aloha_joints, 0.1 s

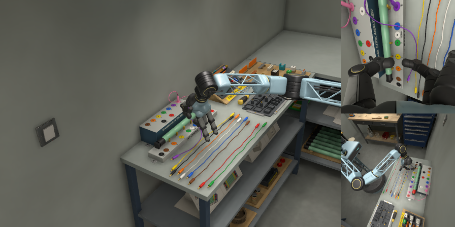R joints 37 106 105 96 48 -101 61, 871 25 132, 40 -21 -89, -89 17 -43, 17, tips 0 -21 157, 30 125 157, 0 19 160, -30 124 157. Torso joints 605. Base. Camera 141 1331 1099, 46 -71 -52, -86 -51 -7
[0.648, 1.856, 1.828, 1.680, 0.832, -1.762, 1.061, 0.11, 0.000, -0.021, 0.157, 0.030, 0.125, 0.157, 0.000, 0.019, 0.160, -0.030, 0.124, 0.157, 0.605, 0.000, 0.000, 0.000]

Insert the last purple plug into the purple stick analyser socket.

[0.600, 1.822, 1.842, 1.596, 0.968, -1.752, 1.306, 0.11, 0.000, -0.021, 0.158, 0.030, 0.125, 0.157, 0.000, 0.019, 0.160, -0.030, 0.125, 0.157, 0.604, 0.000, 0.000, 0.000]
